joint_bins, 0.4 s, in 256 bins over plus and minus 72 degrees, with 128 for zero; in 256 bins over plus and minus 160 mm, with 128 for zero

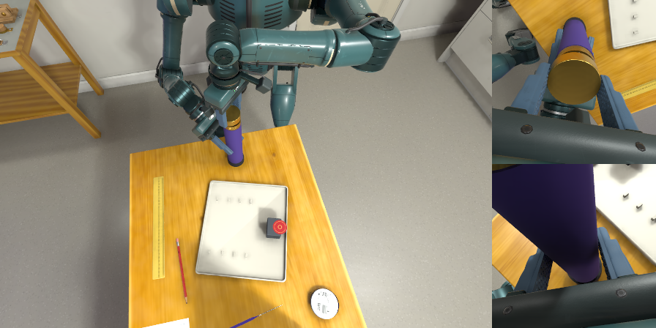R joints 15 15 -23 120 -131 78 155, 430 -15 103, 34 73 -60, 90 -43 0, 48. L joints 101 12 -85 89 -78 97 143, 430 -16 249, -1 -2 -100, 91 -42 0, 53. Torso joints 328. Base. Camera 832 91 778, -45 -8 -89, -13 99 -2

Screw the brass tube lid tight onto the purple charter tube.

128 128 128 128 128 128 128 90 127 129 127 129 127 127 128 99 128 128 128 128
